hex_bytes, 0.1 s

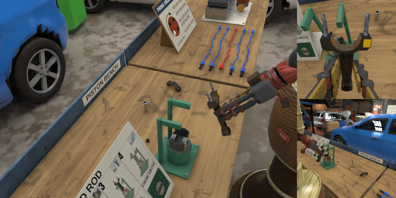R 216 590 612, -66 74 11, 32 15 93, 25. Base. Camera 814, -3 65 76, 100 5 0

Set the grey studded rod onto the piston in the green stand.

86E7478417B493279EE02800800800
